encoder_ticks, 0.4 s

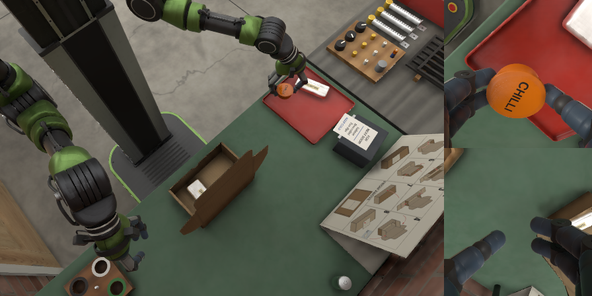R joints 0 -5 120 -19 -74 -144, 501 -242 248, 14 7 -99, -82 57 -7, 24, tips 0 -21 145, 12 20 146, -12 20 146. L joints 30 -14 100 -6 -46 -159, 400 394 73, 10 -9 -99, 70 72 0, 43, tips 0 30 144, 12 -29 146, -12 -31 146. Torso joints 836. Base. Camera 702 -137 989, -30 24 -92, 69 72 -4
2043,1991,3419,1833,1201,410,24,0,-21,145,12,20,146,-12,20,146,2390,1891,3188,1981,1524,240,43,0,30,144,12,-29,146,-12,-31,146,836,0,0,2048

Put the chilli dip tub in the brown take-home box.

2044,1990,3419,1833,1201,410,24,0,-21,145,12,20,146,-12,20,146,2278,1864,3276,1837,1422,470,28,0,15,140,12,-16,143,-12,-17,143,836,0,0,2048
